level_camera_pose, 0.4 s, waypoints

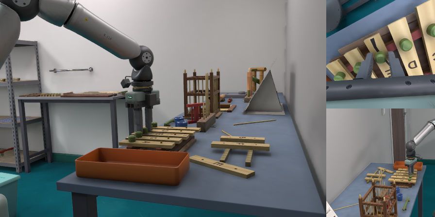R -67 191 944, 0 100 0, 65 0 76, 30. Camera 1072, 0 14 99, 100 3 0
R483548486500600500565500576030

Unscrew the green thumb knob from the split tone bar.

R483548486500600500600500500030
